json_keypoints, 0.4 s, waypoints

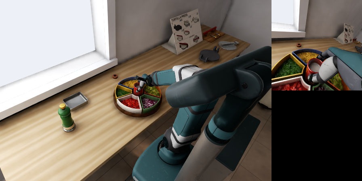R 436 -165 904, 34 23 -91, 55 -83 0, 54, tips 15 17 124, 21 90 128, 4 83 126. Camera -64 457 1645, 46 -55 -69, -72 -69 7
{"arm": {"points": [396.0, -191.8, 1013.9, 415.8, -133.7, 904.3, 456.8, -195.6, 904.0], "thumb": [15.2, 17.2, 124.4], "index": [20.8, 89.8, 128.0], "middle": [3.8, 83.0, 125.6]}}

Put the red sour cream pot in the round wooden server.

{"arm": {"points": [395.8, -191.6, 1001.7, 419.5, -140.2, 891.8, 452.9, -189.5, 892.1], "thumb": [14.7, 28.1, 122.3], "index": [20.7, 90.3, 128.1], "middle": [4.5, 71.6, 123.5]}}
